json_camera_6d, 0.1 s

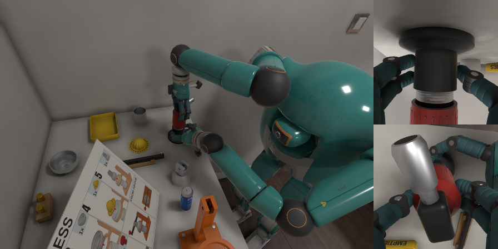R -28 -46 826, -5 73 68, 41 64 -65, 44, tips 0 -31 145, 12 30 146, -12 31 146. L -31 28 887, -49 -15 86, -84 33 -43, 46, tips 0 32 145, 12 -31 146, -12 -31 146. Camera 666, 6 -73 -68
{"right": {"position": [-0.028, -0.046, 0.826], "rotation": [0.912, -0.242, 0.330, 0.406, 0.639, -0.654], "gripper": 0.044, "thumb": [0.000, -0.031, 0.145], "index": [0.012, 0.030, 0.146], "middle": [-0.012, 0.031, 0.146]}, "left": {"position": [-0.031, 0.028, 0.887], "rotation": [0.212, 0.933, 0.291, -0.843, 0.325, -0.429], "gripper": 0.046, "thumb": [0.000, 0.032, 0.145], "index": [0.012, -0.031, 0.146], "middle": [-0.012, -0.031, 0.146]}}

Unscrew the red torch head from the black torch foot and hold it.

{"right": {"position": [-0.028, -0.047, 0.827], "rotation": [0.911, -0.245, 0.330, 0.408, 0.637, -0.654], "gripper": 0.029, "thumb": [0.000, 0.000, 0.135], "index": [0.012, 0.006, 0.138], "middle": [-0.012, 0.005, 0.138]}, "left": {"position": [-0.031, 0.029, 0.889], "rotation": [0.212, 0.934, 0.287, -0.844, 0.323, -0.429], "gripper": 0.031, "thumb": [0.000, 0.014, 0.140], "index": [0.012, -0.018, 0.144], "middle": [-0.012, -0.017, 0.143]}}
